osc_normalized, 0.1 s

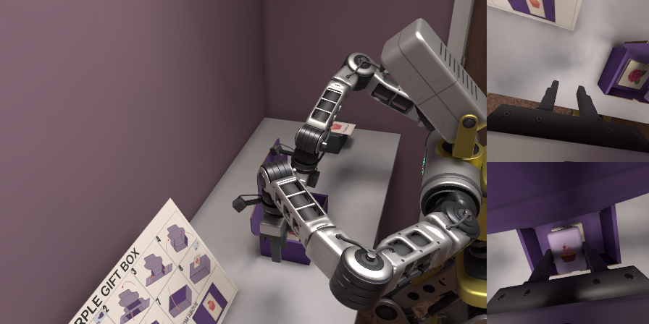R 425 41 120, 20 0 -98, -1 -100 0, 56. L 396 274 161, 0 0 -100, 0 -100 0, 36. Base. Camera 132 1065 960, 33 -77 -55, -94 -34 -7

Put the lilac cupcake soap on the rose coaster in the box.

[0.000, 0.000, -0.110, 0.000, 0.000, 0.000, 0.08, 0.000, 0.000, 0.000, 0.000, 0.000, 0.000, 0.35, 0.000, 0.000, 0.000]
